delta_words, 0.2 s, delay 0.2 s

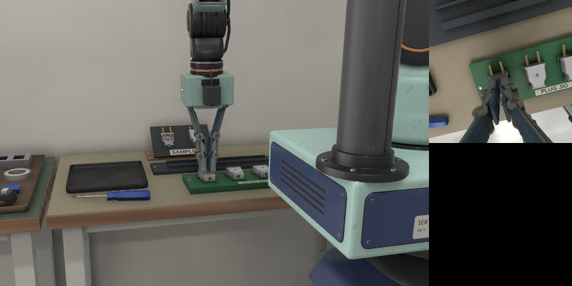R -13 279 931, 1 100 3, 97 -2 24, 5. Base. Camera 1179, 0 25 97, 100 -1 0

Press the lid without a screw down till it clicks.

R up 3 tipaway 0 open 2
